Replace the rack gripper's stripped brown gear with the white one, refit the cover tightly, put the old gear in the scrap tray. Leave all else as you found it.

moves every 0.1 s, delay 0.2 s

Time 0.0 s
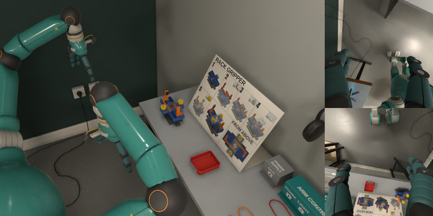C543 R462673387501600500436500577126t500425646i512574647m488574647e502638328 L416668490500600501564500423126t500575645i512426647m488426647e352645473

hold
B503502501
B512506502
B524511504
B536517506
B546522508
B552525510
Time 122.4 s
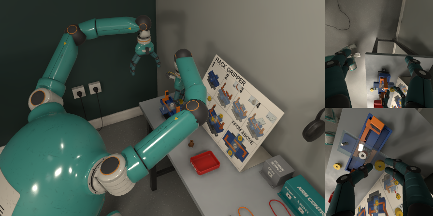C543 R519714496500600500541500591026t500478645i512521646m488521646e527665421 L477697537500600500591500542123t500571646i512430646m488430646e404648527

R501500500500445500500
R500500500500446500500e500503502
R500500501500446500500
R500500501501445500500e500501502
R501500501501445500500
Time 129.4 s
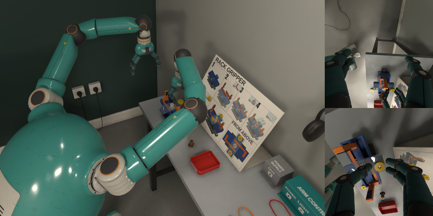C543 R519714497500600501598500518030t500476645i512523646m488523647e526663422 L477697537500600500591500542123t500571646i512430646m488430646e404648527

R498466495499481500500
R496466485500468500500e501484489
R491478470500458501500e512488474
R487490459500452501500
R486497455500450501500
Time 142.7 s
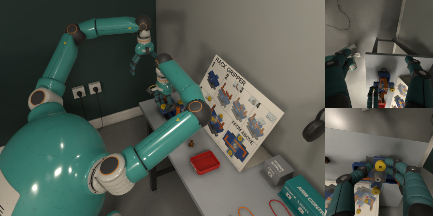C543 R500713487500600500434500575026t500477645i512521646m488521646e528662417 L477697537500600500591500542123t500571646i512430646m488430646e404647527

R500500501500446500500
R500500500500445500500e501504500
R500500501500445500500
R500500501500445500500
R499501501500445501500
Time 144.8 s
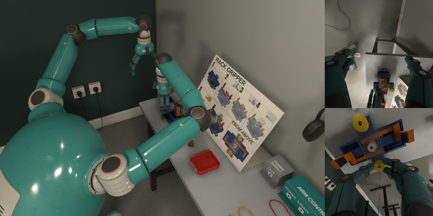C543 R500713487500600500511500401018t500481645i512517646m488517646e529670420 L477697537500600500591500542123t500571646i512430646m488430646e404648527

R501500500500533500500t500501500i500499500m500499500
R501500500500547500500t500507498i500496498m500496498e500493497
R500500500499553500500t500512496i500493497m500491497
R500500500499554500500t500509497i500494498
R500500500500555500500t500510496i500494497m500491497
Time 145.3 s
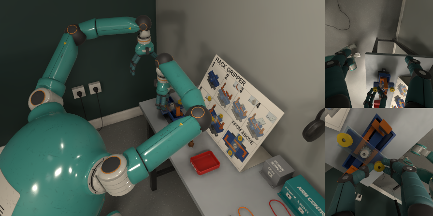C543 R500713487500600500454500411016t500481645i512513646m488516646e529669419 L478697537500600500591500542123t500571646i512430646m488430646e404648527

R500500500500555499500t500511496i500492497m500490497e499491497
R500500500499555500500t500512495i500491496m500489496
R500500500499555500500t500513495i500490496m500487495
R501500500500555500500e499493498
R501500499500555499500
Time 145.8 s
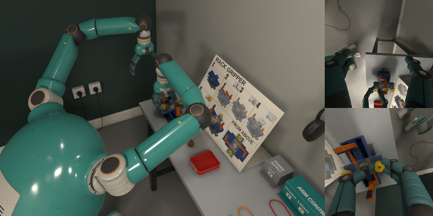C543 R500714487500600500400500493014t500483644i512513646m488515646e529666419 L477697537500600500591500542123t500571646i512430646m488430646e404648527

R501500499500555500500m500488496
R501500499499555500500e498492499
R501500499499555500500
R501500499499555500500e497490499
R501500499500555500500
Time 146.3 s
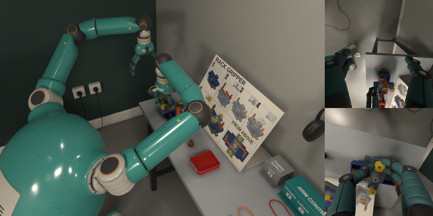C543 R500714487500600500443500582014t500483644i512513646m488515646e528662418 L477697537500600500591500542123t500571646i512430646m488430646e404648527

R501500499499555499500
R501500499499555500500e497491498
R501500499499555500500
R501500499499555500500
R501500499499555500500e496490499
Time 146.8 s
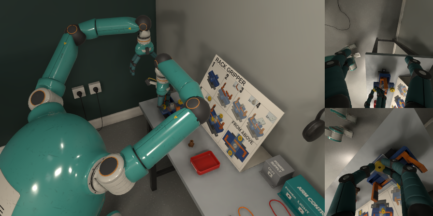C543 R499714487500600500540500592014t500483644i512513646m488515646e527658417 L477697537500600500591500542123t500571646i512430646m488430646e404648527

R501500498499555500500
R500500498499555499500
R500500498499555500500e495489499
R500500499499555500500
R500500498499555500500
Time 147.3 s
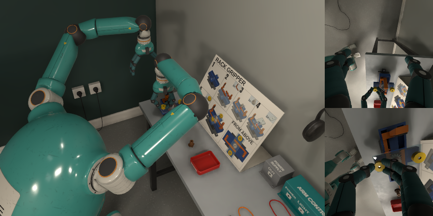C543 R499714487500600500599500512014t500483645i512513646m488515646e525653417 L477697537500600500591500542123t500571646i512430646m488430646e404648527

R500500498499551500500e494489499
R500500498499532500500
R499500498500511500500
R499500498500502500500
hold
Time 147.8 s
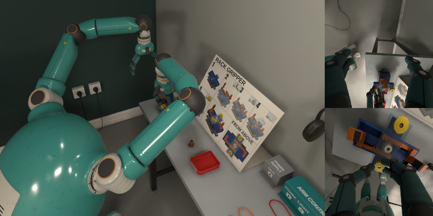C543 R500714488500600500578500438014t500483645i512513646m488515646e522648416 L477697537500600500591500542123t500571646i512430646m488430646e404648527

R500500500500500500500
hold
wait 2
R499500499500499500500t500511495i500492497m500490496
R499500498499498500500t500505498i500497499m500496498
R499500498499498500500t500499500i500501500m500501500
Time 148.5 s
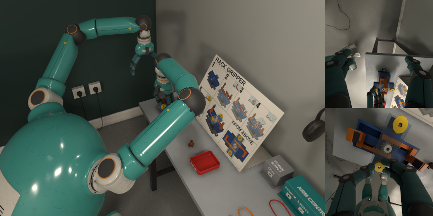C543 R500714488500600501578500437014t500483645i512513646m488515646e522648416 L477697537500600500591500542123t500571646i512430646m488430646e404648527

R499500499500497500500t500498500i500502500m500502500
R499500499500491500500t500497500i500503500m500503500
R499500499500482500500t500497500i500503500m500503500
R499500499500466500500m500503500
R499500499500452501500t500501500i500502500e505508500
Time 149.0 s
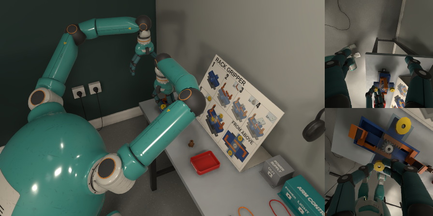C543 R499714487500600500584500446019t500480645i512515646m488517646e522648416 L477697537500600500591500542123t500571646i512430646m488430646e404648527

R500500499500447501500t500501500
R500500500501446500500
R500501499501445500500e505509499
R500500499500445500500i500499499
R501500499500445500500
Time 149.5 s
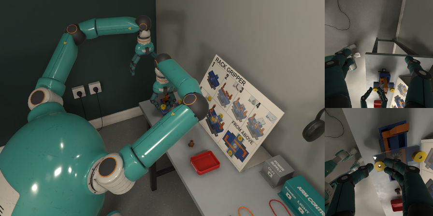C543 R499714487500600500594500533022t500479645i512519646m488519646e525653416 L477697537500600500591500542123t500571646i512430646m488430646e404647527

R501500500500446500500e504509500
R501500500500446500500i500498500
R500500500500445500500e502507502
R500501499500445500500i500501500m500501500
R501500500501445500500
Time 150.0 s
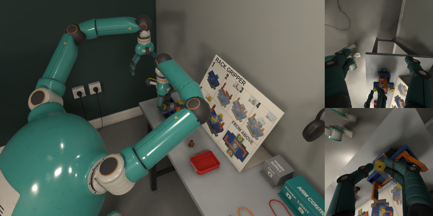C543 R500714487500600500521500598022t500479645i512518646m488519646e527658417 L477697537500600500591500542123t500571646i512430646m488430646e404648527

R501500500500446501500e502507501
R501500500500445500500t500499500i500501500m500501500
R500500501500445500500
R500500501500445500500i500501500e501508503
R501500501501445500500i500502501m500501500
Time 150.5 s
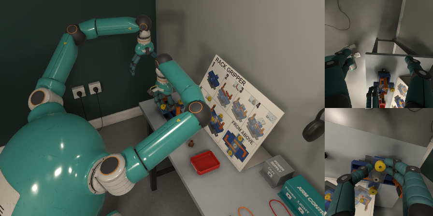C543 R500714486500600500427500568024t500479645i512519646m488520646e528662417 L477697537500600500591500542123t500571646i512430646m488430646e404648527

R501500500501445500500t500499500e501504501
R500500501500446500500
R500500501500445500500
R500501501500445500500e501506501
R499500501500445500500
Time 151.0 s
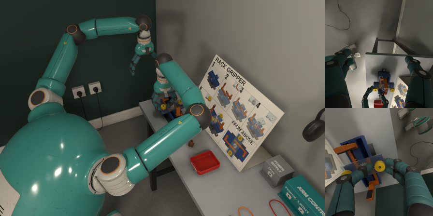C543 R500714487500600500404500473026t500478645i512521646m488521646e529666419 L477697537500600500591500542123t500571646i512430646m488430646e404648527

R499500501501446500500
R499500500501446500500e501504500
R499500500500445500500
R499500500500449500500
R500501500500468500500
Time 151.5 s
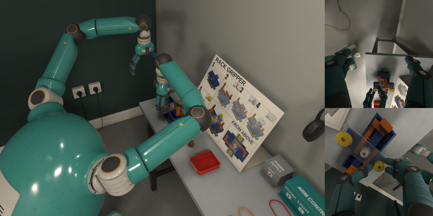C543 R500714487500600500474500403026t500478645i512521646m488521646e529669419 L477697537500600500591500542123t500571646i512430646m488430646e404647527

hold
R500499500500498500500
hold
hold
R500500500500501500500t500503500i500496500m500496500
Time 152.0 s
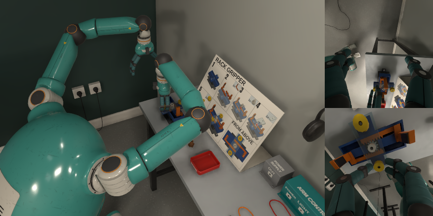C543 R500714487500600500513500401026t500478645i512521646m488521646e529671420 L477697537500600500591500542123t500571646i512430646m488430646e404647527

Ri500495500
R500500500500502500500t500504500m500496500
R500500500500504500500t500504500i500495500m500496500
R500500500500509500500t500501500i500495500m500496500
R500500500500517500500t500498500i500495500m500496500
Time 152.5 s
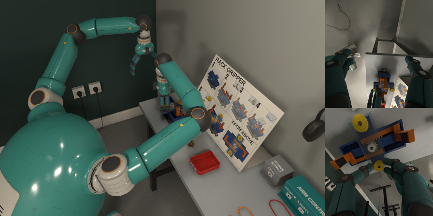C543 R500714487500600500510500401020t500480645i512517647m488518646e529671420 L477697537500600500591500542123t500571646i512430646m488430646e404647527

R500501500500533500500i500501500m500495500e500493497
R501501500500547500500t500504499i500497499m500498499
R500500500500553500500t500511497i500493497m500494497
R500500500499555500500t500516494i500488495m500489495
R501500500499555500500t500516494i500488495m500487495e499493498
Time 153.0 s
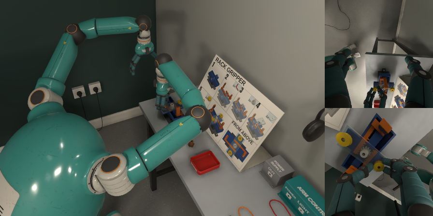C543 R500714487500600500455500411018t500480645i512515647m488516647e529669419 L477697537500600500591500542123t500571646i512430646m488430646e404647527

R501500500500555500500m500486495
R500500500500555500500t500514495
R501500499500555500500e499492498
R501500499499555500500
R501500499499555500500
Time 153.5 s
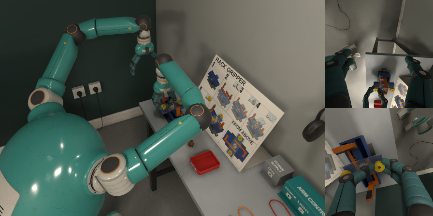C543 R500714487500600500400500493014t500483645i512513646m488516646e529667419 L477697537500600500591500542123t500571646i512430646m488430646e404648527

R501500499499555500500e499492497
R501500499500555499500
R501500499500555499500
R501500499499555500500e498492498
R501500499499555500500
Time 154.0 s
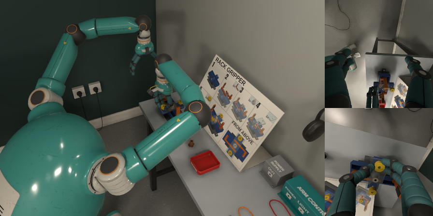C543 R500714487500600500443500582014t500483645i512513646m488516647e528662418 L477697537500600500591500542123t500571646i512430646m488430646e404647527

R501500499499555500500
R501500499499555500500e497490498
R500500499499555500500
R500500498499555500500
R500500498500555500500e497491498
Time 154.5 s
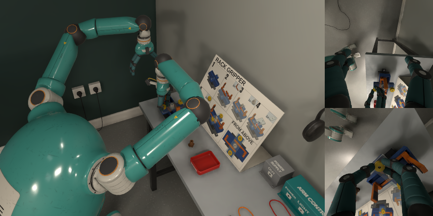C543 R499714487500600500540500592014t500483645i512513646m488516647e527658417 L477697537500600500591500542123t500571646i512430646m488430646e404647527

R500500498499555499500
R500500499499555500500
R500500499499555500500e495489499
R500500498499555500500
R500501499499555500500
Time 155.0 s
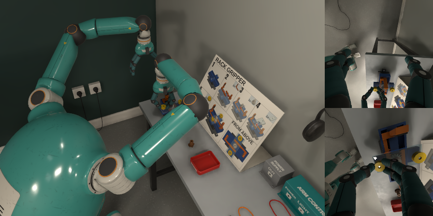C543 R499714487500600500599500513014t500483645i512513646m488516646e525654417 L477697537500600500591500542123t500571646i512430646m488430646e404648527

R500501499499551500500e494490499
R499500498500532500500
R499500498500512500500
hold
hold
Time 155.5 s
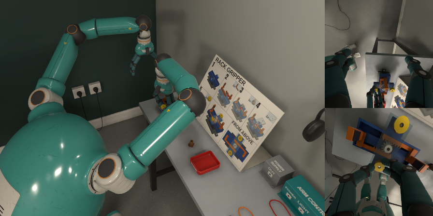C543 R500714488500600501578500438014t500483645i512513646m488515646e522648416 L477697537500600500591500542123t500571646i512430646m488430646e404648527

R500500500500500500500
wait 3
R499500499500499500500t500512495i500491497m500489496
R499500498499498500500t500505498i500496499m500495499
R499500499499497500500t500499500i500501500m500501500
R499501499500496500500t500498500i500502500m500502500
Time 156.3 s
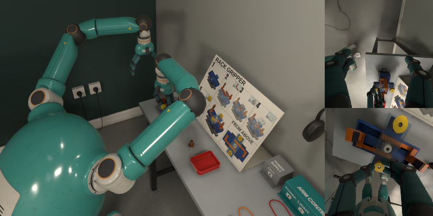C543 R500714488500600501578500437014t500483645i512513646m488515646e522648416 L477697537500600500591500542123t500571646i512430646m488430646e404648527

R499501499500491500500t500497500i500503500m500503500
R499500499500482500500t500497500i500504500m500504500
R499500499500467500500t500497500
R499500499500453501500t500499500e505508499
R500501499500447501500i500501499
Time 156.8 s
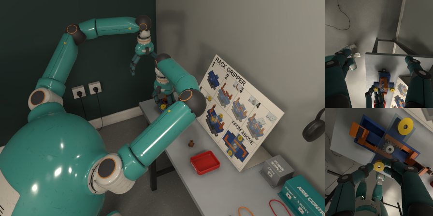C543 R499714487500600500587500450021t500479645i512517646m488518647e523649416 L477697537500600500591500542123t500571646i512430646m488430646e404648527

R500500500501446500500t500501500i500500499
R500500499501445500500e504508501
R500500499500445500500i500501500m500501500
R501500500500446500500
R501500500500446500500i500501501e504509500
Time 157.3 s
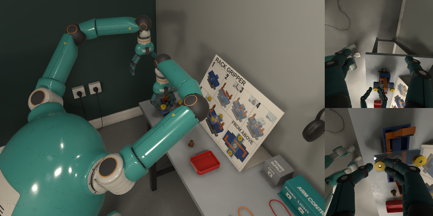C543 R499714487500600500590500543025t500478645i512519646m488521647e525654416 L477697537500600500591500542123t500571646i512430646m488430646e404648527

R501500499501445500500
R500500499501445501500t500499500e503506500
R501500500500445500500i500501500
R501500501500445500500
R500501501500445500500
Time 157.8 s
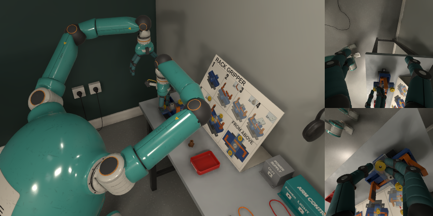C543 R500714486500600500510500599026t500478645i512521647m488522647e528659417 L477697537500600500591500542123t500571646i512430646m488430646e404647527

R501500500501446500500e502507501
R501500500501445500500
R501500500500445500500e501505501
R500500501500445500500
R500500501500445500500
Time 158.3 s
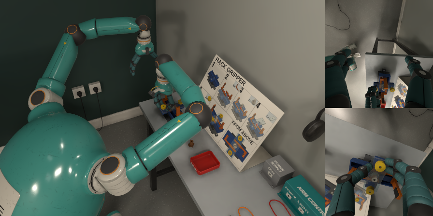C543 R500714487500600501420500560027t500477645i512522647m488522647e529664417 L477697537500600500591500542123t500571646i512430646m488430646e404648527

R500500501500445500500e500506503
R500500501501446500500
R499500501501445500500
R499501500500445500500e500505502
R500500501500445500500
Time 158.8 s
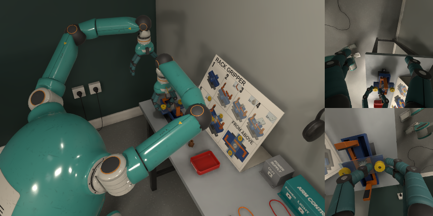C543 R500714487500600500407500463027t500477645i512522647m488522647e529667419 L477697537500600500591500542123t500571646i512430646m488430646e404648527

R500499501501445500500
R499500500501446500500e501504500
R499501500500449500500
R499500500500468500500
R500500500500488500500
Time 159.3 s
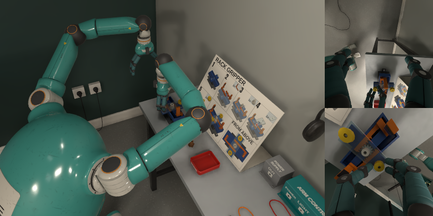C543 R500714487500600500484500401027t500477645i512522647m488522647e529670420 L477697537500600500591500542123t500571646i512430646m488430646e404648527

hold
hold
R500500500500501500500t500504500i500496500m500495500
Rt500505500i500495500
R500500500500502500500i500495500m500494500
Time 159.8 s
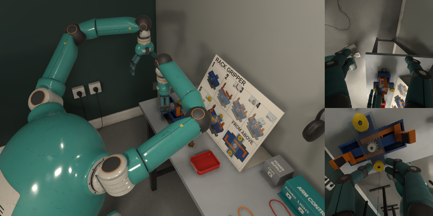C543 R500714487500600500513500401027t500477645i512522647m488522647e529671420 L477697537500600500591500542123t500571646i512430646m488430646e404648527

R500500500500504500500t500499500i500495500m500494500
R500500500500509500500t500499500i500495500m500494500
R500500500500518500500i500495500m500499500
R500500500500535500500i500495500m500500499e500495498
R501500500500550500500t500506498i500496498m500494497
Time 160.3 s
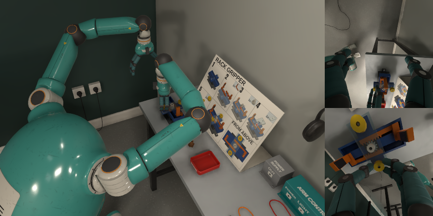C543 R500714487500600500505500400019t500480646i512515647m488516647e529671420 L477697537500600500591500542123t500571646i512430646m488430646e404648527

R500500500499557500500t500515495i500490496m500486495
R500500500499558500500t500524489i500484492m500479492e499493498
R500500500500558500500t500526487i500481491m500477490
R500500500500558500500i500480490
R500499500499559500500m500477490e499493498
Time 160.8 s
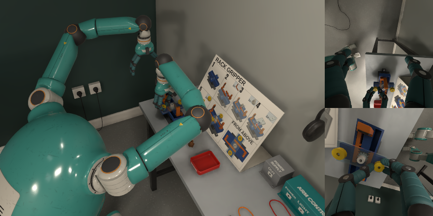C543 R500714487500600500426500433013t500482645i512512646m488514647e529669419 L477697537500600500591500542123t500571646i512430646m488430646e404648527

R501499500499559500500i500481491
R501499499499559499500e499490496
R501499499500559499500
R501499499500559500500
R501499499499559500500e498490497
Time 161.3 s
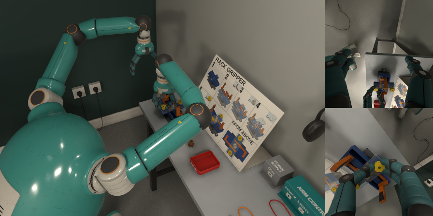C543 R500714487500600500406500535012t500483644i512511646m488514647e529665418 L477697537500600500591500542123t500571646i512430646m488430646e404647527

R501499499499559500500
R501499499499557499500
R501499499499546500500e497491499
R501499498499534500500
R501499498499529500500
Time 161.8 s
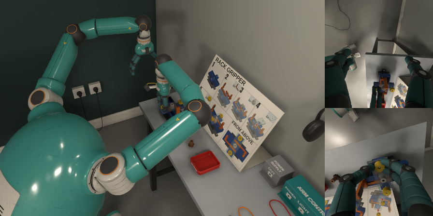C543 R499714487500600500488500599012t500483644i512511646m488514647e528661417 L477697537500600500591500542123t500571646i512430646m488430646e404647527

R501499498499528500500
R501499498499527500500t500524488m500476489
R501499498499527500500
R501499498499528500500
R500499498499528500500e498493497
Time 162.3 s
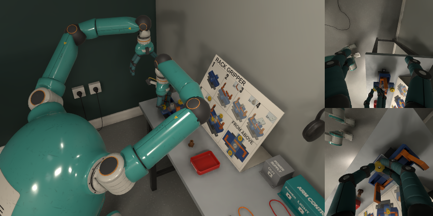C543 R499714487500600500544500590012t500483644i512511646m488514647e527658417 L477697537500600500591500542123t500571646i512430646m488430646e404648527

R500499498499527500500
R500499497499527500500
R500499497499528500500
R500499497499527500500
R500499497499520500500
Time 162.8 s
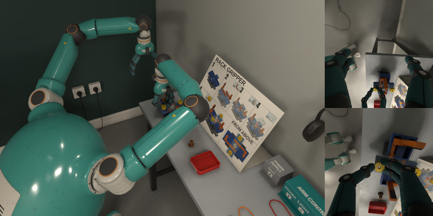C543 R499714487500600500582499557012t500483644i512511646m488514647e526655417 L477697537500600500591500542123t500571646i512430646m488430646e404648527

R500499497500513501500e499495498
R500500499500499500500
hold
hold
hold
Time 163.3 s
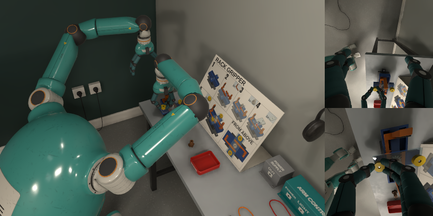C543 R499714488501600501595499532012t500483645i512511646m488514647e525654417 L477697537500600500591500542123t500571646i512430646m488430646e404648527

hold
Rt500521491i500484493m500479491
Rt500509497i500493498m500491497
Rt500499500i500501500m500501500
Rt500498500i500502500m500502500
R500500499t500497500i500503500m500503500
Rt500497500i500504500m500503500
Rt500496500i500508500m500506500
